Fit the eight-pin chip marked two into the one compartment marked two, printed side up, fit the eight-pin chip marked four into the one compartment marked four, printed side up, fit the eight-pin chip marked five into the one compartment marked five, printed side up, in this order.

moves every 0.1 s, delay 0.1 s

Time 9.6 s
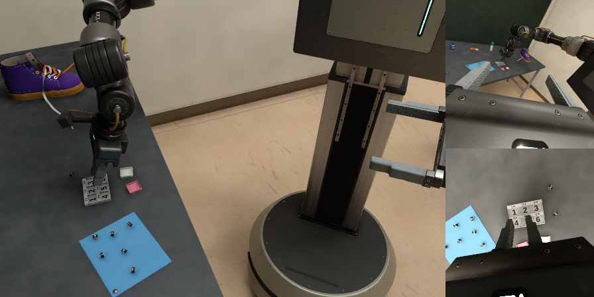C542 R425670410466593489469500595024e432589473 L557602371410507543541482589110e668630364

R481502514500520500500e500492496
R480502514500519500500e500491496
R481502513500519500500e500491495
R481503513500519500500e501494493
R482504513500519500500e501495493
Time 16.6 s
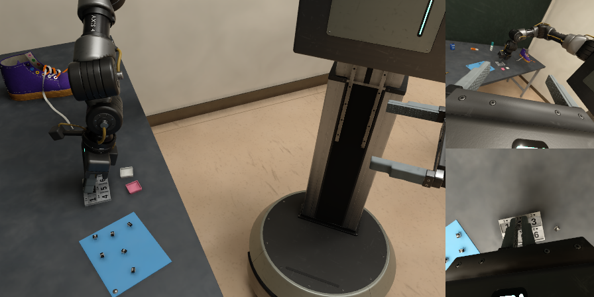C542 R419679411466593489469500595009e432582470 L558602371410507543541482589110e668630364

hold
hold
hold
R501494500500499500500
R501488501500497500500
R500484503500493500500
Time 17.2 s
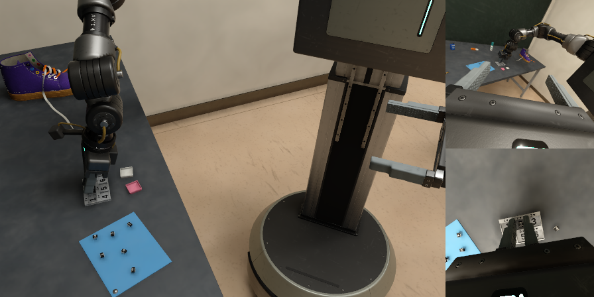C542 R419678411466593488468500595015e432581470 L557602371410507543541482589110e668630364

R500484506500489500509
R501488513500485500500
R501492519500482500500
R500498524500481500500
R500502524500482500500
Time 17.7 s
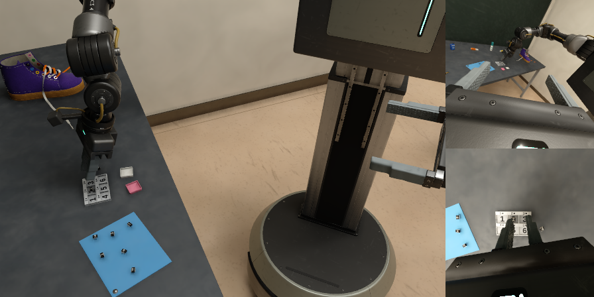C542 R419672417470593481446500584024e430578482 L558602371410507543541482589110e668630364

R501505522500483500500
R501505519500485500500
R501506515500487500500
R500507511500490500500
R500506507500493499500
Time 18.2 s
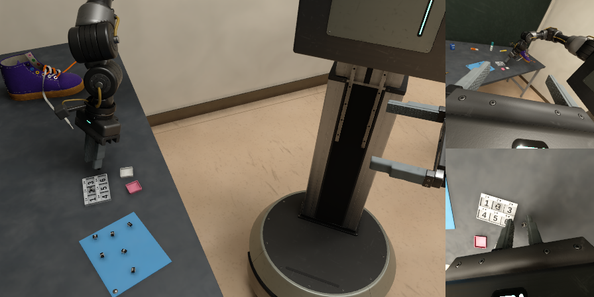C542 R419674427476593474426499567024e430580498 L558602371410507543541482589110e668630364

R500505503500496499500
R500503501500498500500
R501501500
hold
hold
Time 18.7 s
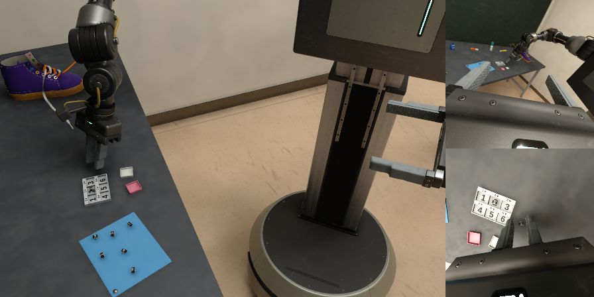C542 R419676428478593472422500562024e431580501 L557602371410507543541482589110e668630364

hold
R499503500500501500500
R499507500500502500495
R499508500
R500506500
R500505500
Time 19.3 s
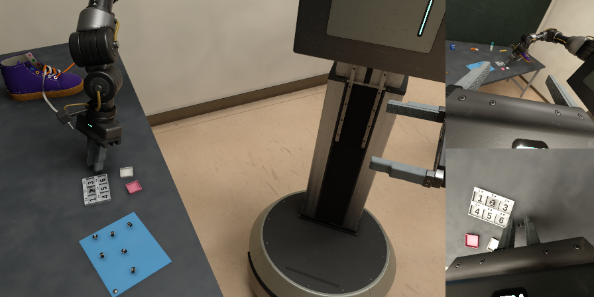C542 R419679428477593473423500564019e431581500 L557602371410507543541482589110e668630364

hold
R501501500
hold
R500500500500500500488
hold
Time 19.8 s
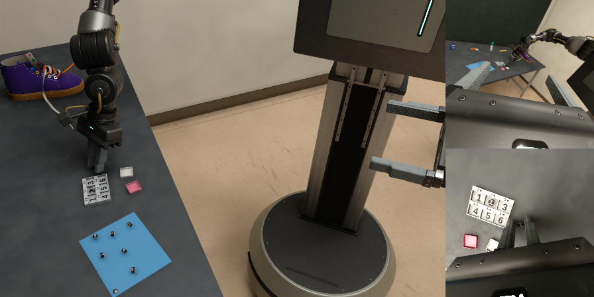C542 R419680428477593473423500564019e431581500 L558602371410507543541482589110e668630364

hold
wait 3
R500494500
R501487499500502500500
R502482496500507500500
R503481492500511500500e497491489
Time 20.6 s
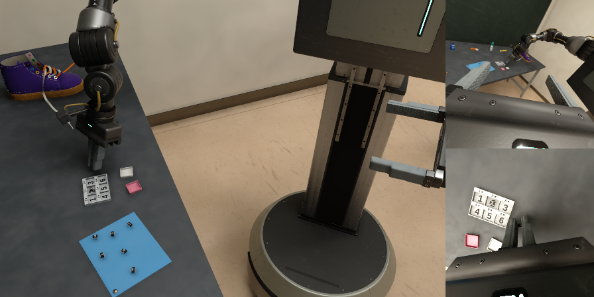C542 R419677428477593473424500564009e431581500 L557602371410507543541482589110e668630364

R506485483500515500500
R509492475500517500500
R512499470500518500500
R512502470500518500500
R511504473500517500500
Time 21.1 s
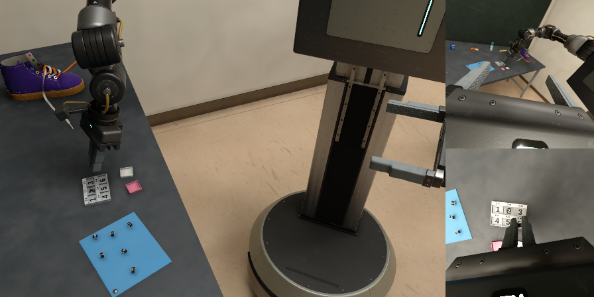C542 R422672419471593479443500582009e430578486 L558602371410507543541482589110e668630364

R509505477500515500500
R508507482500513500500
R506508487500510500500
R503507492500507500500
R501505496500504500500
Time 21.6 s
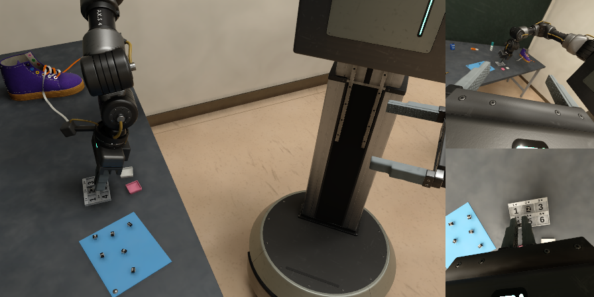C542 R427675408467593487465500594009e433580467 L558602371410507543541482589110e668630364

R501503499
hold
hold
hold
R500503500
R499506500500501500500
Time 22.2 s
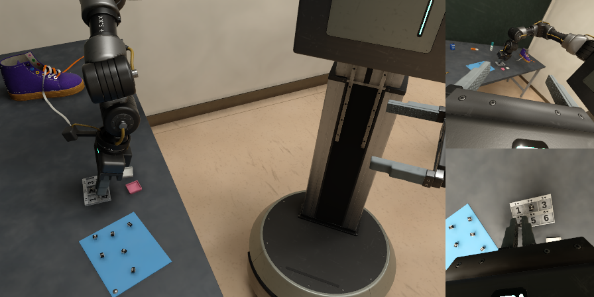C542 R428676407466593488468500595009e433581465 L558602371410507543541482589110e668630364

R499507500
R500506500
R501504500
R501502500
hold
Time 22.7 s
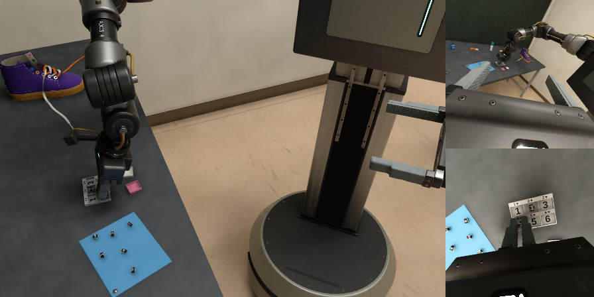C542 R427679407466593489469500595009e434582464 L557602371410507543541482589110e668630364

hold
R500500501501500500506
hold
R500500500
hold
hold
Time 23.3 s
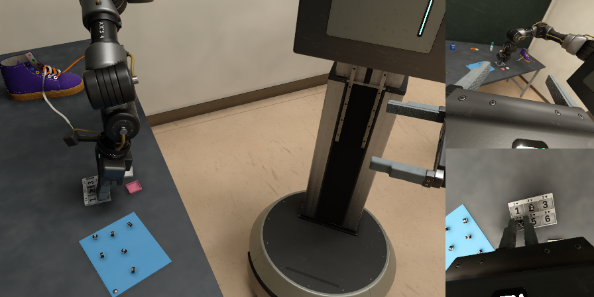C542 R427679407466594489469500595015e434582463 L558602371410507543541482589110e668630364

hold
R500493500
R500486498
R500479490499501501500
R501478480499501501509e505487484
R501485466500502501500e509490468
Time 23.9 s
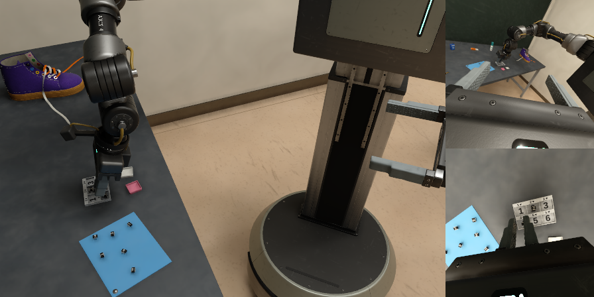C542 R427673404465593489470500595015e434580463 L557602371410507543541482589110e668630364

R501495456e515497458
R502503454500502500500
R502506460499502501500
R501507469
R500507476
